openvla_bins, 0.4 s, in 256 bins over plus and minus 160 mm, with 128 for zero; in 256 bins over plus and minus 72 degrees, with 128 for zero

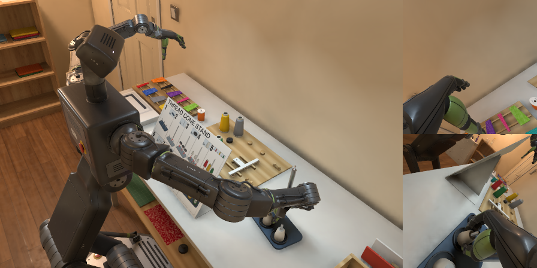R 241 298 1204, -3 79 61, -67 -47 58, 24, tips 15 26 124, 24 65 126, 6 63 125, -10 43 56, -22 42 50. L -133 -399 1617, 19 67 72, -79 54 -30, 96, tips 15 12 123, 21 -106 124, 4 -106 125, -13 -107 122, -28 -104 102. Base. Camera 1008, 2 -79 -61

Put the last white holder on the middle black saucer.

128 128 128 128 128 128 77 127 117 130 129 136 130 128 133 129 128 128 128 128 128 128 128 128 128 128 128 128 255 128 128 128 128 128 128 128 128 128 128 128 128 128 128 128 128 128 128
